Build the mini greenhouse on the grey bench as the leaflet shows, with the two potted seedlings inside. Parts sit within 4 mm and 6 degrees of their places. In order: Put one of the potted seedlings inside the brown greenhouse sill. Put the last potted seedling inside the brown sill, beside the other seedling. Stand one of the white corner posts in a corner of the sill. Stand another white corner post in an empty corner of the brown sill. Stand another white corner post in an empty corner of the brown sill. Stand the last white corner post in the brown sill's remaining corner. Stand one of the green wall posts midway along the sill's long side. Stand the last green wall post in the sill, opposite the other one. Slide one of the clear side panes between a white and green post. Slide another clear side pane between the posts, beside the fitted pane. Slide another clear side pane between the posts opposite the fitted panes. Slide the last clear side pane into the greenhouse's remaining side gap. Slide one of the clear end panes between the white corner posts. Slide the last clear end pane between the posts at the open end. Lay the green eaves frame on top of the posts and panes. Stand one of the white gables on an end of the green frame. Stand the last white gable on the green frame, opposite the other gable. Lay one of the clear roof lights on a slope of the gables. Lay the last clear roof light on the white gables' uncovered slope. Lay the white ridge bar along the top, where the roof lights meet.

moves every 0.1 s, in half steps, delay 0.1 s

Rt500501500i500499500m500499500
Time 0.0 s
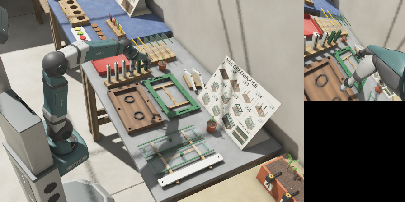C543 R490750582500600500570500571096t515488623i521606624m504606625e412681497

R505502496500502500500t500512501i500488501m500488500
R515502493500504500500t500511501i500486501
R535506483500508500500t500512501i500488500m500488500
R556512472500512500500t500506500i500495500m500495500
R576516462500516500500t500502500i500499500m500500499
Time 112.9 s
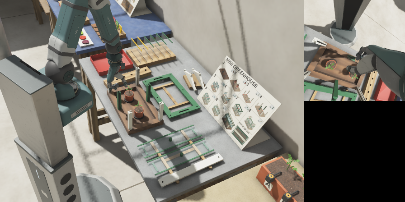C543 R472755558562578510422563492017t524538624i523568593m504573597e438616531

R528492508501562502500
R526496511501564502500
R525496513501564502500
R524496516501564502500
R524498516501564502500
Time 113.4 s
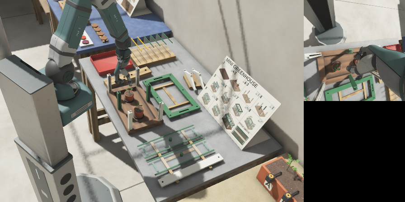C543 R479754559555579474430561537017t524538624i523568593m504573597e442618532

R522498518501564502500
R520498519501562502500
R518496517501558502500
R515496516500548500500
R512498513502534499500
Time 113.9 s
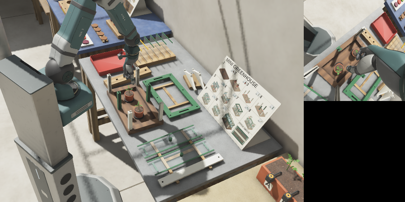C543 R484753563531580449460560570017t524538624i523568593m504573597e446621535

R507500508500520500500
R503500501500508500500
hold
hold
R500500500500500500500
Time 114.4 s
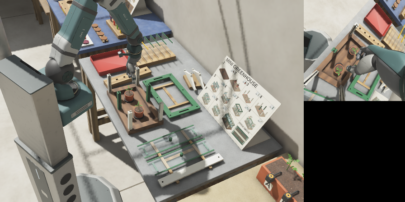C543 R485753564524580446470560575017t524538624i523568593m504573597e448622536

hold
B500500505
B501500513
B502500523
R499500503 B503500533
B504500542
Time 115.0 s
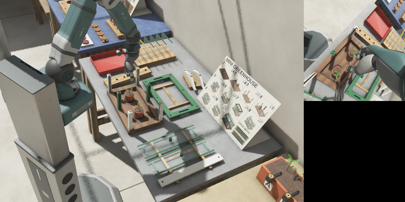C543 R482753568527580447467560573017t524538624i523568593m504573597e446622537

B504500550
B505500557
R498500501 B505500563
B506500569
B507500574
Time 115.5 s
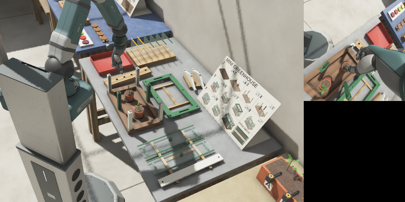C543 R465753585537580453452560565017t524538624i523568593m504573597e437622547

B507500579
B507500582
B507501583
B507500583
B507500583
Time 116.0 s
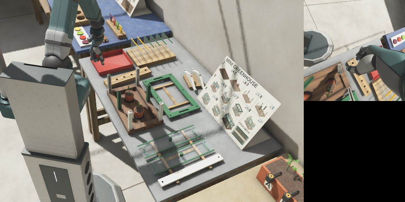C543 R436753601549580466436560548017t524538624i523568593m504573597e422622557

B507500581
B507500578
B507500573
B507500568
B506500562
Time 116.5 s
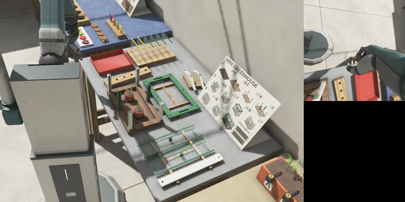C543 R405753609557580482425560528017t524538624i523568593m504573597e403622562

B505500555
B504500547
B503500539
B503500529
R502498499 B502500519
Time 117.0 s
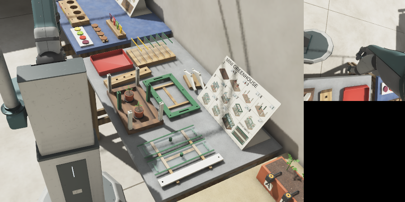C543 R385753609559580492421560514017t524538624i523568593m504573597e390622562

B501500509
R503500501 B502500499
B506500489
B511500480
B516499471
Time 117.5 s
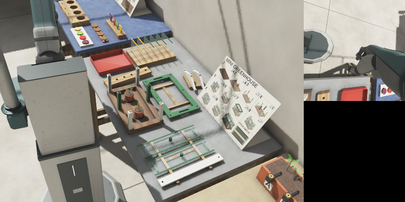C543 R384753611559580493421560513017t524538624i523568593m504573597e389622563

B521499462
R503500501 B526499455
B531499448
B534498440
B537498433
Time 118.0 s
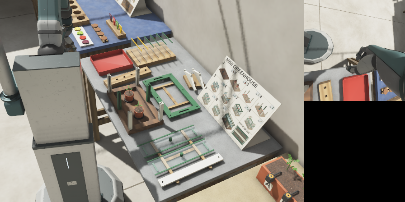C543 R400753626557580482424560527017t524538624i523568593m504573597e395622577

B539497429
R502500499 B541497425
B543497422
B544497421
B544497419
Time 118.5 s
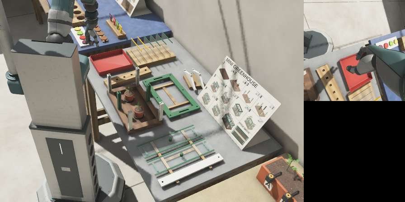C543 R430753645550580467435560547017t524538624i523568593m504573597e412622598

R502500499 B542497421
B541497423
B539497428
B537497433
R500500500 B533497440
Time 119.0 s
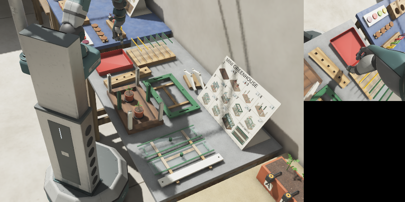C543 R465753653538580454451560564017t524538624i523568593m504573597e435622615

B529498448
B524498456
B520498464
B515499474
R498500501 B510499484
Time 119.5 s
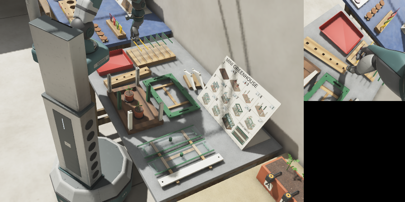C543 R488753654529580448463560571017t524538624i523568593m504573597e452622622

R496498501 B504499492
hold
hold
hold
hold
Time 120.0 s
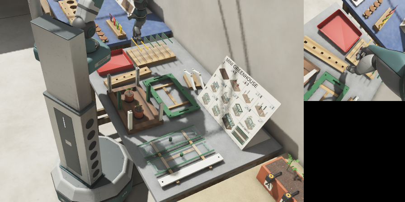C543 R490753654529580448464560572017t524538624i523568593m504573597e454622623

hold
hold
hold
hold
R503500503500502500500t521511495i500496502m501493502 B500500500
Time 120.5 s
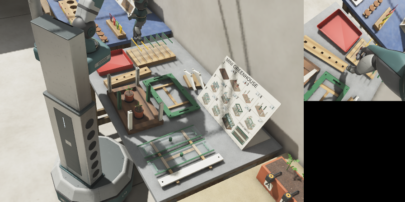C543 R490753654528580448465560572017t524538624i523568593m504573597e455622623

R504502505500506500500t539527483
R506502506500508500500t540543467
R506502506500506500500t521545461
R503500503500504500500t505531472
Rt497516485
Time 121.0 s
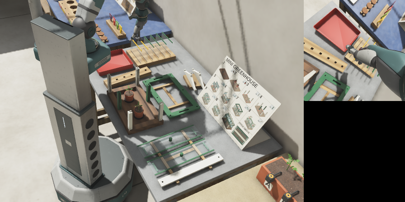C543 R491753655526580446468560574000t569584589i523564595m505566599e456623624

Rt496507495
Rt497504498
Rt503493505
Rt501492505
Rt501493503
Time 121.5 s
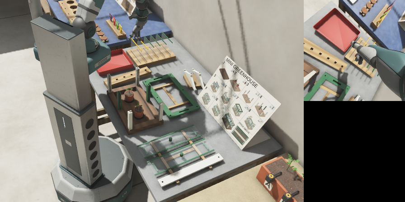C543 R491753655525580446468560574000t567592583i523564595m505566599e456623624

Rt520478506
Rt525472505
Rt522469506
Rt508477507
Rt504478506
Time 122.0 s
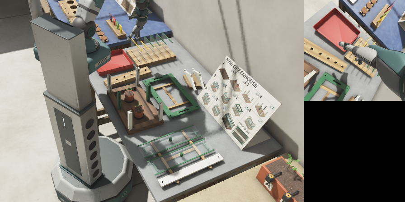C543 R491753655525580446468560574000t591560591i523564595m505566599e456623624

Rt501476507
Rt499478507
Rt500480504
Rt498479504
Rt494476505
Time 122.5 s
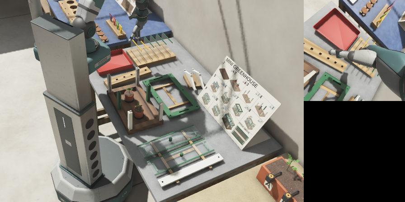C543 R491753655525580446468560574023t591527601i523564595m505566599e456623624

R501500502500502500500t491475504
R510504512500512500500t489473503
R520506525500524500500t489480503
R531510541501538502500t489488504
R541512552501550502500t487494506
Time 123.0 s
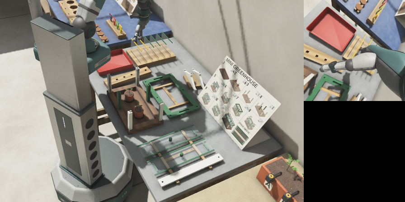C543 R494754659518580443478559577059t577491607i523564595m505566599e457625625

R547514559500556500500t486497507
R549516562500558500500t485498506
R549516564500558500500t485499506
R549514564500558500500t484499505
R552514566502558499500t483499505
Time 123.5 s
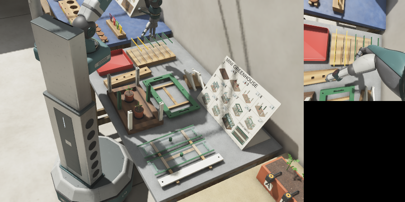C543 R505758675485580442519560578063t554487617i523564595m505566599e467637634

R554516567502558499500t483500504
R555516569500556500500t481500503
R555516569500556500500t483501502
R554520567502556499500t483501501
R552524561502552499500t486501500
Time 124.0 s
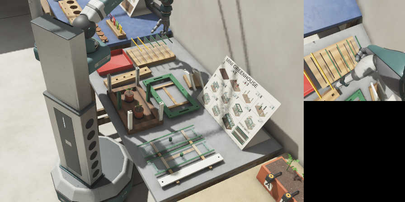C543 R519762694457579457556561556063t526487623i523564595m505566599e475654642

R542526548502540499500
R529526533502528499500
R514516517502514499500t499500500
hold
R500500500
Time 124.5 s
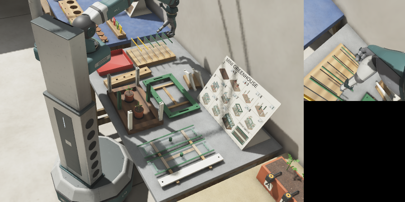C543 R527768704447580471570560539063t515488623i523564595m505566599e480672646

R500500500500500500500
hold
hold
Rt500511502
Rt499520503
Rt498530504
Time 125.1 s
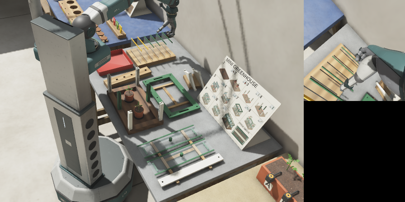C543 R527768704447580471570560539061t515490623i523564595m505566599e480672646

Rt498530503
Rt500525501
Rt501516499
Rt501510499
Rt501509498
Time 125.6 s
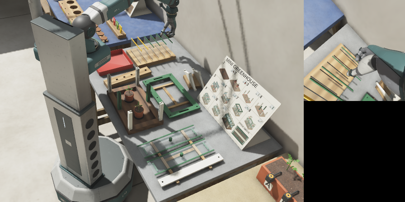C543 R527768704447580471570560539021t513529627i523564595m505566599e480672646

Rt502510497
hold
hold
R504502501
R508506504
